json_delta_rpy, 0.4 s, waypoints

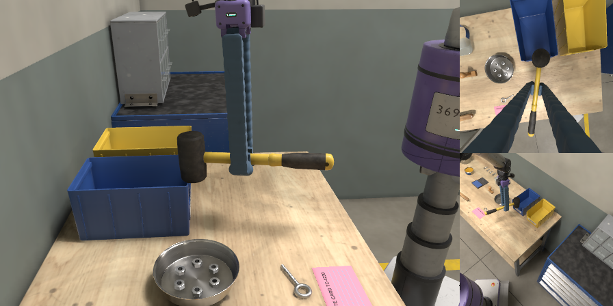R 722 -268 158, -3 5 -100, -87 -49 0, 13. Camera 1260 162 494, -69 -59 -42, -65 76 0

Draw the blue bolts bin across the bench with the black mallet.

{"arm": {"position": {"x": 21.6, "y": -63.1, "z": -3.1}, "rotation": {"roll": 0.9, "pitch": 0.8, "yaw": 14.8}, "grip": 0.00}}
